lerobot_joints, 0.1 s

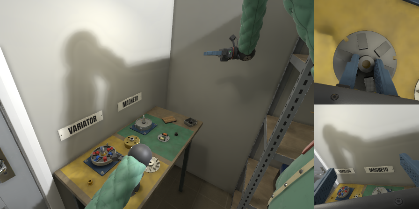R joints 145 -9 131 129 116 105 -133, 663 -411 517, 80 59 -7, 58 -80 -14, 110. L joints 42 50 -65 128 38 -94 -96, 616 205 21, 33 10 -94, 28 -96 0, 27. Torso joints 742. Base. Camera 232 433 624, 62 -64 -44, -70 -71 4
{"right_j1.pos": 145.4, "right_j2.pos": -9.1, "right_j3.pos": 131.0, "right_j4.pos": 129.1, "right_j5.pos": 116.1, "right_j6.pos": 104.9, "right_j7.pos": -132.6, "right_grip.pos": 100, "left_j1.pos": 42.4, "left_j2.pos": 50.4, "left_j3.pos": -65.3, "left_j4.pos": 127.8, "left_j5.pos": 38.0, "left_j6.pos": -93.7, "left_j7.pos": -96.3, "left_grip.pos": 25, "t1.pos": 742.0, "forward.pos": 0.0, "left.pos": 0.0, "turn_left.pos": 0.0}

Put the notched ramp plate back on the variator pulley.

{"right_j1.pos": 145.4, "right_j2.pos": -9.1, "right_j3.pos": 131.0, "right_j4.pos": 129.1, "right_j5.pos": 116.1, "right_j6.pos": 104.9, "right_j7.pos": -132.6, "right_grip.pos": 100, "left_j1.pos": 42.8, "left_j2.pos": 50.5, "left_j3.pos": -65.0, "left_j4.pos": 128.3, "left_j5.pos": 38.5, "left_j6.pos": -94.3, "left_j7.pos": -96.2, "left_grip.pos": 0, "t1.pos": 742.1, "forward.pos": -0.1, "left.pos": 0.0, "turn_left.pos": 0.0}
